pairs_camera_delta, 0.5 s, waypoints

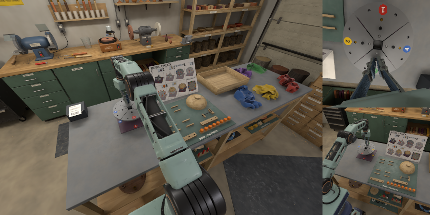R -238 -47 905, 0 73 69, -67 51 -54, 8. Base. Camera 717, 0 -73 -68

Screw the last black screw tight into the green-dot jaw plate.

position x=+1 y=+1 z=+0 rotation rx=-0.1 ry=+0.0 rz=-0.3 grip=+15 | base forward=+0 left=+0 turn_left=+0.0
